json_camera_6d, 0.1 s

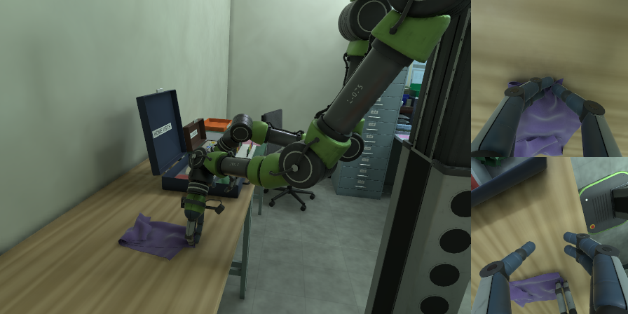R -52 104 1066, -4 95 31, 89 18 -43, 44, tips 0 -31 146, 12 30 147, -12 30 147. L -129 248 893, -11 94 33, -17 31 -94, 4, tips 0 13 145, 12 -3 147, -12 -14 147. Base. Camera 1356, 5 -95 -31
{"right": {"position": [-0.052, 0.104, 1.066], "rotation": [0.462, -0.257, 0.849, 0.886, 0.181, -0.427], "gripper": 0.044, "thumb": [0.000, -0.031, 0.146], "index": [0.012, 0.030, 0.147], "middle": [-0.012, 0.030, 0.147]}, "left": {"position": [-0.129, 0.248, 0.893], "rotation": [0.980, 0.160, -0.121, -0.167, 0.312, -0.935], "gripper": 0.004, "thumb": [0.000, 0.013, 0.145], "index": [0.012, -0.003, 0.147], "middle": [-0.012, -0.014, 0.147]}, "base": [0.000, 0.000, 0.000]}

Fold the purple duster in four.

{"right": {"position": [-0.053, 0.104, 1.066], "rotation": [0.462, -0.257, 0.849, 0.886, 0.181, -0.427], "gripper": 0.044, "thumb": [0.000, -0.031, 0.146], "index": [0.012, 0.031, 0.147], "middle": [-0.012, 0.031, 0.146]}, "left": {"position": [-0.129, 0.250, 0.892], "rotation": [0.980, 0.158, -0.123, -0.168, 0.310, -0.936], "gripper": 0.000, "thumb": [0.000, -0.016, 0.129], "index": [0.012, 0.018, 0.134], "middle": [-0.012, 0.009, 0.135]}, "base": [0.000, 0.000, 0.000]}
